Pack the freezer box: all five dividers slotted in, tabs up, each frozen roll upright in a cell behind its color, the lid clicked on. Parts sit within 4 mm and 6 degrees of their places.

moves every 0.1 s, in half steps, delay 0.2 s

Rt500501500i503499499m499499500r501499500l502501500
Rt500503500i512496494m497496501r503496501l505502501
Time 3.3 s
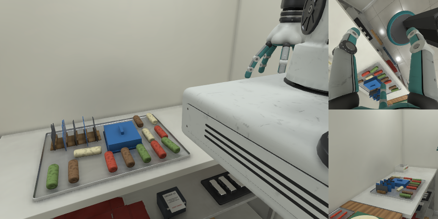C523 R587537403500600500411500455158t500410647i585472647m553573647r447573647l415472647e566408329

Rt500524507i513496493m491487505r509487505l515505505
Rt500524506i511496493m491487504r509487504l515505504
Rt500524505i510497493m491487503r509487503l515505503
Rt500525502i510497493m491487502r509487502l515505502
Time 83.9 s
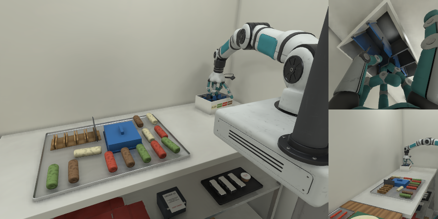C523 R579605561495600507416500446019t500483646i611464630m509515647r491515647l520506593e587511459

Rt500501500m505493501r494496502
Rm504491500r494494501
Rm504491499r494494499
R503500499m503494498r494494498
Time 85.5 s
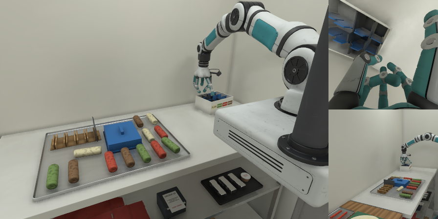C523 R553594546500600502400500497020t500482646i611464630m511515646r489515647l520506593e574493452

R408492444492556504500
R408494444492556504500
R408492444492556505500
R408492444493556506500
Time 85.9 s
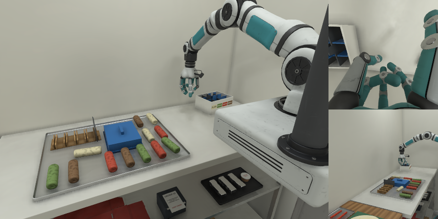C523 R531593534498600496408500539020t500482646i611464630m511515646r489515647l520506593e564490448

R408492444495556507500
R408494443495556509500
R409494445495556509500
R409494445495556509500
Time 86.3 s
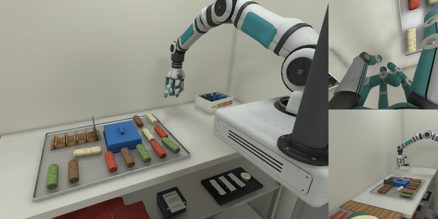C523 R510592522492599493433500574020t500482646i611464630m511515646r489515647l520506593e556486443

R410492443497556509500
R410492443497556509500
R410494443497556508500
R408492444499556508500
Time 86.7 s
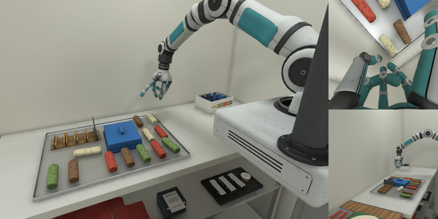C523 R488591510484599495470499595020t500482646i611464630m511515646r489515647l520506593e549483436

R408492444500556511500
R410494443501556509500
R410492443503556510500
R408492443503556510500
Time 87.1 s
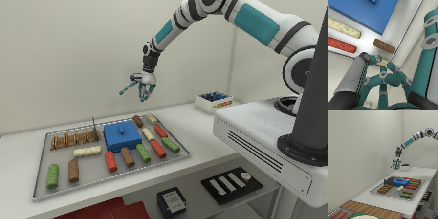C523 R467590498477597503513500599020t500482646i611464630m511515646r489515647l520506593e541480429

R410492443504554508500
R410494443504554508500
R412494444505554508500
R413494447506554507500
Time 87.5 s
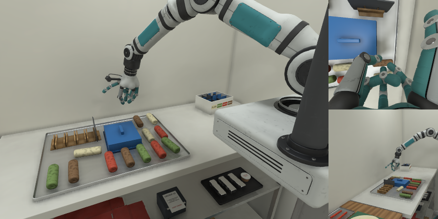C523 R449589487476596514548500588020t500482646i611464630m511515646r489515647l520506593e532481420

R415496447506552507500
R417504448507546505500
R431516455505534504500
R447528465503522503500
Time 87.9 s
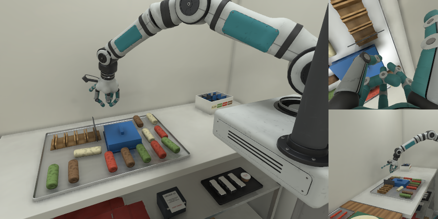C523 R426588474480594529582500557020t500482646i611464630m511515646r489515647l520506593e521489411

R467528479501512503500
R481522487
R494510493
hold
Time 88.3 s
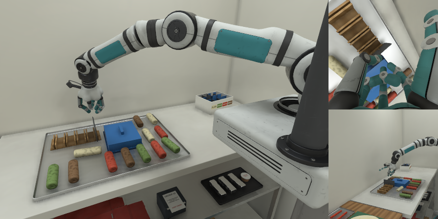C523 R413594467485593534591500541020t500482646i611464630m511515646r489515647l520506593e512506406

hold
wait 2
R504498500
R506498502
hold
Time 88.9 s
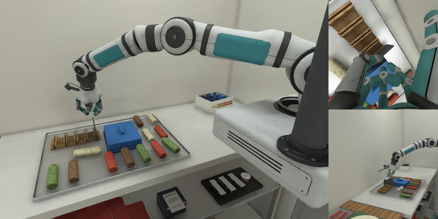C523 R412596466485593534591500541020t500482646i611464630m511515646r489515647l520506593e512508406

R504496500
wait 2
R505502498
R505508498
R504516500
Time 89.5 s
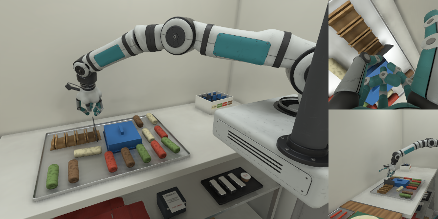C523 R412596467485593534591500541020t500482646i611464630m511515646r489515647l520506593e512508406

R504522500
R507526498
R507524498
R504518500
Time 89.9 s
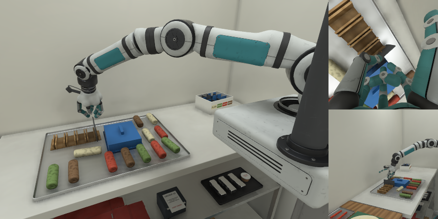C523 R412599467485593534591500541020t500482646i611464630m511515646r489515647l520506593e511510407

R504510500
R504504500
hold
hold
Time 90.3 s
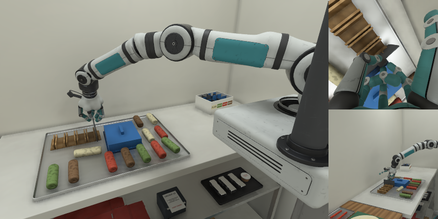C523 R412604467485593534591500541020t500482646i611464630m511515646r489515647l520506593e511513407

hold
Rt500510500m496495500r504495500
hold
Rt500512498m496495500r504495500
Rm496494498r505493497
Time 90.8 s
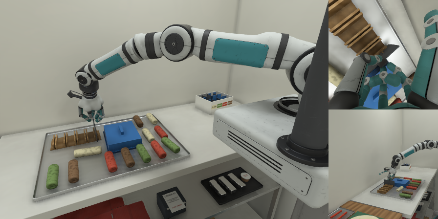C523 R412605467485593534591500541018t500484647i611464630m510514647r490514647l520506593e511513407

Rm495493497r505493497
Rt500504497m495493497r506492496
Rt500506495m494493496r506492495
Rt500508494m493492496r507491494
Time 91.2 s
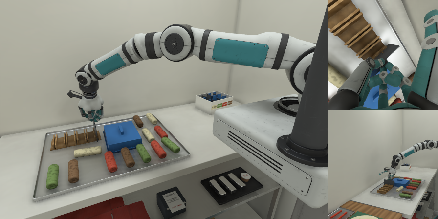C523 R412605467485593534591500541004t500493646i611464630m507509647r493509647l520506593e511513407

Rt500509493m492492494r508490492
Rt500511493m490491492r509490492
Rt500513494m490491492r510491492
hold
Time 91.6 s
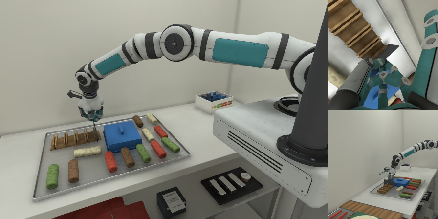C523 R412605467485593534591500541001t500492645i611464630m506507647r494507646l520506593e511513407

hold
R503488497
R503476497
R504456500
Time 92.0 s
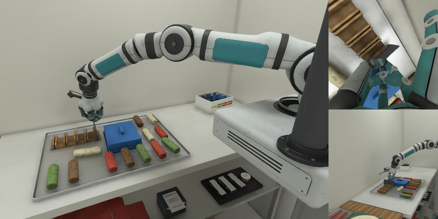C523 R412605467485593534591500541001t500494646i611464630m506508647r494508647l520506593e511513407

R504434500
R506410500
R514400503
R533412514500498500500
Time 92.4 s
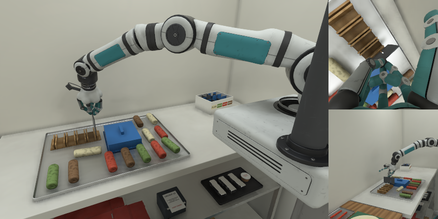C523 R412593467484593534591500541001t500494646i611464630m506508647r494508647l520506593e512507406

R555434529
R580462544
R599484554501498498500
R611496558
